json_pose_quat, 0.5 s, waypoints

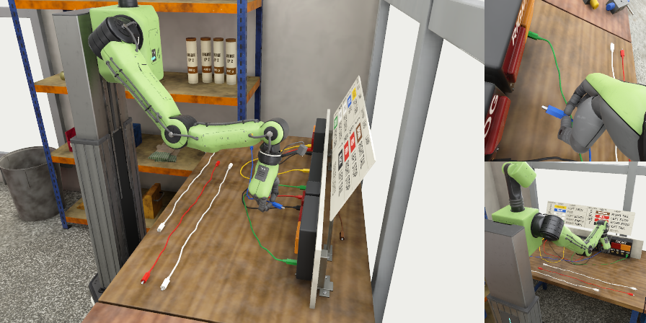R 577 -300 93, 14 40 -91, -41 -81 -42, 0, tips 17 39 106, 19 55 108, 6 45 62, -10 43 56. Base. Camera 697 -1257 697, -19 88 -44, 98 21 0
{"arm": {"position": [0.577, -0.300, 0.093], "rotation": [0.216, -0.951, 0.219, -0.024], "gripper": 0.000, "thumb": [0.017, 0.039, 0.106], "index": [0.019, 0.055, 0.108], "middle": [0.006, 0.045, 0.062], "ring": [-0.010, 0.043, 0.056]}, "base": [0.000, 0.000, 0.000]}

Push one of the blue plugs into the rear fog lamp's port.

{"arm": {"position": [0.588, -0.294, 0.058], "rotation": [0.222, -0.963, 0.132, -0.073], "thumb": [0.018, 0.044, 0.103], "index": [0.020, 0.050, 0.105], "middle": [0.006, 0.045, 0.063]}}
